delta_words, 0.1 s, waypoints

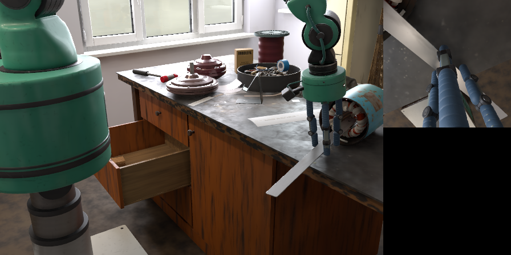R 332 407 921, 15 99 9, 71 -4 -70, 45. Camera 883, -1 35 94, 100 4 0

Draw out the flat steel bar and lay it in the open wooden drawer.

R left 10 up 20 near 20 tipleft 1 close 12
